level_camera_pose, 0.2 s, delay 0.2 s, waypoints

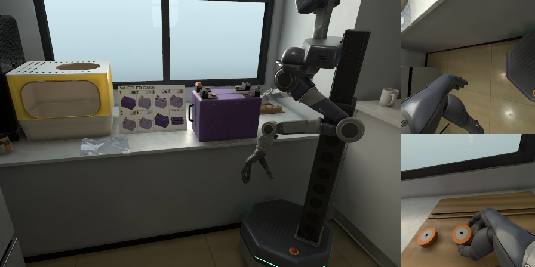R 368 682 2036, -70 71 -3, -5 0 100, 27, tips 15 17 124, 15 74 125, 6 43 70, -10 40 62, -21 40 56. L 284 689 1050, 25 86 -44, 80 -44 -41, 96, tips 15 12 123, 21 -106 124, 4 -106 125, -13 -107 122, -28 -104 102. Base. Camera 1392, 1 41 91, 100 -3 0
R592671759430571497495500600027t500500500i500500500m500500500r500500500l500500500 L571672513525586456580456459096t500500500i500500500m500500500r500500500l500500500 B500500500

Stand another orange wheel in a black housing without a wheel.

R592666759429571496494500600012t501517497i502482497m500500496r500500496l501501498
